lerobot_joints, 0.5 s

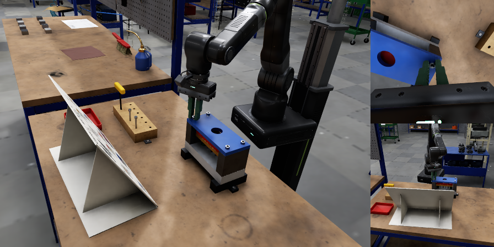R joints -30 30 83 0 67 -7, 515 182 162, 0 0 -100, 59 -81 0, 12. Torso joints 457. Base. Camera 881 934 624, -35 -79 -51, -93 37 6
{"j1.pos": -29.5, "j2.pos": 30.2, "j3.pos": 83.0, "j4.pos": -0.1, "j5.pos": 66.7, "j6.pos": -6.8, "grip.pos": 11, "t1.pos": 457.0, "forward.pos": 0.0, "left.pos": 0.0, "turn_left.pos": 0.0}

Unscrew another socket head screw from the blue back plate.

{"j1.pos": -29.5, "j2.pos": 30.3, "j3.pos": 82.8, "j4.pos": -0.1, "j5.pos": 66.9, "j6.pos": -75.8, "grip.pos": 7, "t1.pos": 457.0, "forward.pos": -0.1, "left.pos": 0.2, "turn_left.pos": 0.0}
